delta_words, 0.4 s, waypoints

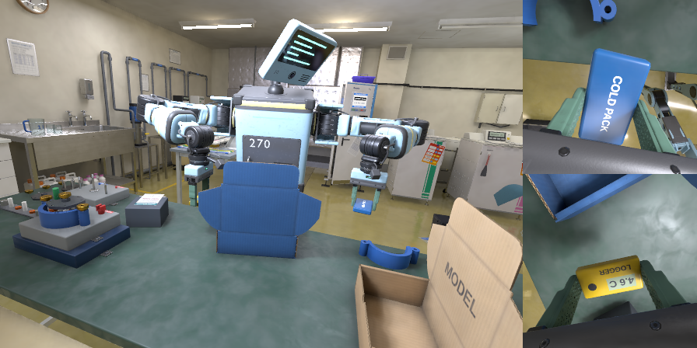R -189 318 792, 0 100 0, -25 0 -97, 71. L 379 317 815, 0 100 0, -90 0 44, 58. Base. Camera 449, 2 27 96, 100 -6 0

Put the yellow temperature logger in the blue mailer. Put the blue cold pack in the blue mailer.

R right 1 tipaway 0 close 3 L right 1 tipaway 0 close 6 B487461548
